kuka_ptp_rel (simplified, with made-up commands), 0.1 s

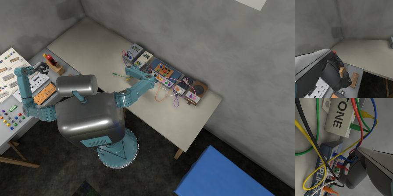R joints 54 45 -79 80 -1 -105 50, 471 -500 74, -37 -82 -43, 88 -46 10, 1, tips 18 35 106, 19 56 108, 6 45 62. L joints 38 48 0 96 71 -85 21, 520 352 262, -1 -50 -87, -100 2 0, 9, tips 18 -30 107, 18 -64 108, 7 -44 75. Torso joints 374. Base. Camera -514 -318 1527, 44 -5 -90, -19 -98 -3

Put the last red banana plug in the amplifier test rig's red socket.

R: PTP_REL {A1 -0.07, A2 -0.12, A3 0.00, A4 0.06, A5 -0.04, A6 -0.17, A7 0.05}
R: GRIP(0.0)
L: PTP_REL {A1 0.04, A2 -0.02, A3 -0.03, A4 -0.05, A5 -0.01, A6 0.00, A7 -0.02}
L: GRIP(9.1)
